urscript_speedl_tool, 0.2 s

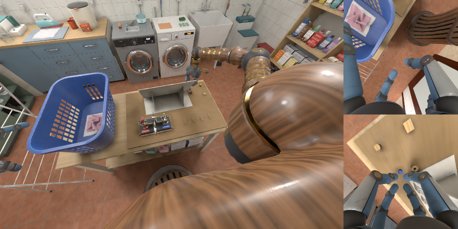R 183 756 813, -1 100 -1, -88 -1 -47, 27, tips 0 -23 179, 23 0 179, 0 23 179, -23 0 178. L -528 402 44, 14 99 5, 99 -15 7, 33, tips 0 27 179, 146 0 158, 0 -27 179, -146 0 157. Base. Head -28 58. Camera 1654, 0 85 52, 100 0 0

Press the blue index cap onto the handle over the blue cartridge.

speedl(in_tool([-0.002, -0.011, 0.166, 0.00, 0.00, 0.00]), a=5) # right
rq_move(220) # right
set_thumb([0.000, 0.000, 0.000]) # right
set_index([0.000, 0.000, 0.000]) # right
set_middle([0.000, 0.000, 0.000]) # right
set_ring([0.000, 0.000, 0.000]) # right
speedl(in_tool([0.000, 0.000, 0.000, 0.00, 0.00, 0.00]), a=5) # left
rq_move(211) # left
set_thumb([0.000, 0.000, 0.000]) # left
set_index([0.000, 0.000, 0.000]) # left
set_middle([0.000, 0.000, 0.000]) # left
set_ring([0.000, 0.000, 0.000]) # left
set_base([0.000, 0.000, 0.00])
set_head([0.00, 0.00])
